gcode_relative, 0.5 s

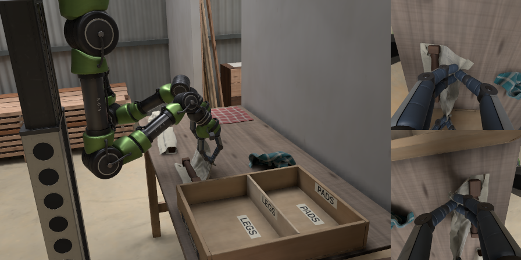R 444 -115 119, 4 -1 -100, -100 4 -4, 0, tips 0 -7 146, 12 5 148, -12 6 147. L 463 66 134, 3 1 -100, 100 -2 3, 0, tips 0 7 146, 12 -4 147, -12 -4 147. Base. Camera 96 -1283 685, 23 91 -35, 96 -26 -4

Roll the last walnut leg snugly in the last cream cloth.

T1 G91 G1 X7.5 Y-0.4 Z-5.1
T2 G91 G1 X8.5 Y-0.5 Z-5.7
